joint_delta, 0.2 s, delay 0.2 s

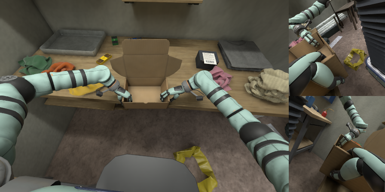R joints 45 30 -34 71 126 -91 -38, 470 -80 826, -22 28 -93, -1 96 28, 20, tips 12 34 104, 18 65 105, 4 67 104. L joints 64 53 -78 86 136 -64 -41, 436 148 815, -24 1 -97, -1 100 1, 3, tips 11 -28 104, 14 -44 103, 3 -43 104. Torso joints 258. Base. Head 6 49. Camera 125 7 1373, 56 7 -83, 10 -100 -1

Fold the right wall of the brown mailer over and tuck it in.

R491520505535504506521485t505526487i499488498m500496499 L508500499504515483514497t502471486i502512494m501503500 B500500500 E500500
